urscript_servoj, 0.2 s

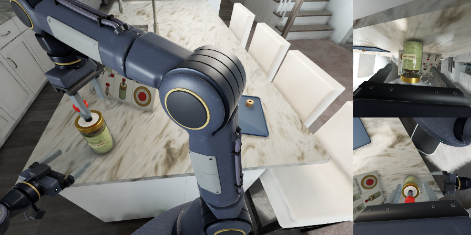R joints -54 31 -31 62 -3 100 -8, 442 -40 306, 0 0 -100, -55 84 0, 56. L joints 69 47 75 130 -8 -1 -66, 457 98 110, 57 -74 -34, 79 61 0, 110. Torso joints 521. Base. Head -34 48. Camera 38 -42 618, 55 -37 -74, -56 -83 0
servoj([-0.9447, 0.5359, -0.5495, 1.0861, -0.0510, 1.7391, -0.1483]) # right
rq_move(126) # right
servoj([1.1982, 0.8192, 1.3172, 2.2687, -0.1476, -0.0089, -1.1582]) # left
rq_move(0) # left
set_torso([0.521])
set_base([0.000, 0.000, 0.0000])
set_head([-0.5916, 0.8394])

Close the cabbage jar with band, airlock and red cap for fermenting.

halt
